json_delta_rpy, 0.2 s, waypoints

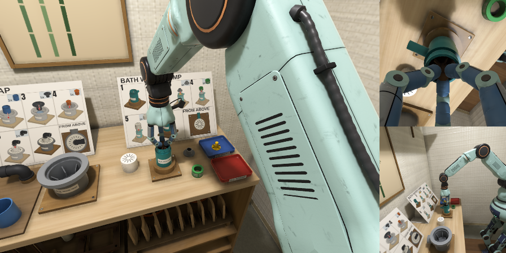R 538 -40 134, 0 -1 -100, -95 31 0, 7, tips 0 -11 146, 11 6 146, -10 6 146. Base. Camera 64 162 550, 69 -45 -57, -53 -85 3

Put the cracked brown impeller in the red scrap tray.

{"arm": {"position": {"x": 0.1, "y": 0.0, "z": 15.1}, "grip": 0.08, "thumb": {"thumb_x": 0.0, "thumb_y": 19.6, "thumb_z": -11.9}, "index": {"index_x": -23.8, "index_y": -13.6, "index_z": -18.2}, "middle": {"middle_x": 25.0, "middle_y": -15.0, "middle_z": -19.2}}, "base": {"forward": -0.1, "left": 0.1, "turn_left": 0.0}}
